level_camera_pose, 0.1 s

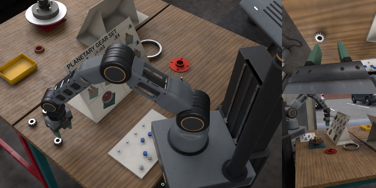R -319 1113 769, 1 100 0, 64 -1 77, 48. Base. Camera 1189, 0 76 65, 100 0 0
R420778442501600500564499577048 B500500500

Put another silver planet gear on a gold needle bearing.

R414781441500600500563499578048
